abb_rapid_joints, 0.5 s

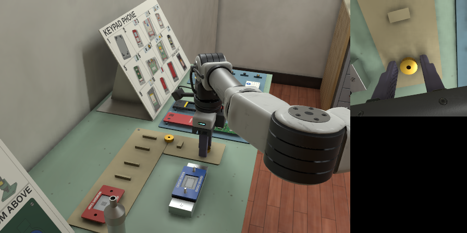R joints -44 96 96 108 86 83 -63, 714 -79 19, 0 0 -100, -1 -100 0, 36. Torso joints 529. Base. Camera 570 638 563, 26 -81 -53, -95 -30 1
MoveAbsJ [-44.1,96.3,95.7,107.9,85.9,82.8,-63.0], vmax, fine, tool0;
g_MoveTo 36.0;
Set_torso [528.7];
Set_base [0.0,0.0,0.0];

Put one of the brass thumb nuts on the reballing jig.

MoveAbsJ [-44.2,96.8,95.1,108.0,85.3,83.2,-62.9], vmax, fine, tool0;
g_MoveTo 11.0;
Set_base [0.1,0.0,0.0];
